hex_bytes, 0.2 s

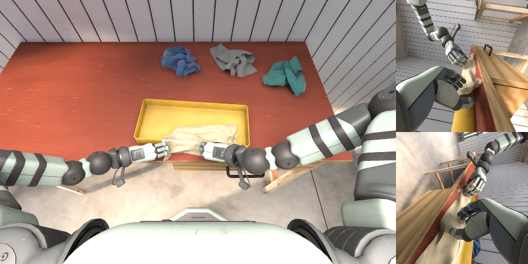R 42 620 251, -7 86 50, -99 -13 9, 30, tips 13 18 105, 18 61 106, 4 60 105, -11 61 102. L -130 633 259, 44 73 53, -88 48 7, 36, tips 13 -15 105, 18 -64 105, 3 -63 105, -10 -64 102. Base. Head 0 62. Camera 1514, 0 88 47, 100 0 0

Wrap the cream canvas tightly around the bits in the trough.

81D7FE83D800800800A1880080080080080080080080080080080080080F7F88338008008008C9800800800800800800800800800800800800800800800800800
